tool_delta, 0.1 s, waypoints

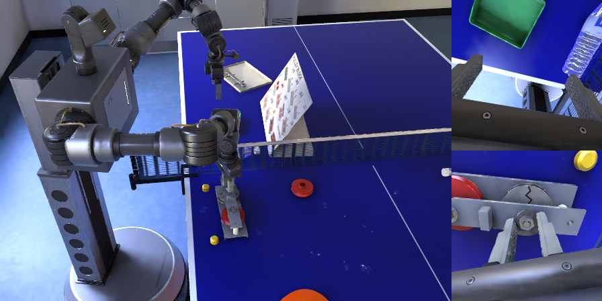R -5 1079 1135, 0 100 0, -46 0 89, 27. L -50 923 1548, -1 100 0, 15 0 -99, 110. Camera 1160, -1 63 78, 100 1 0

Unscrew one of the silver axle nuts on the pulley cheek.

R499500500500500499482 L500500500500500498500
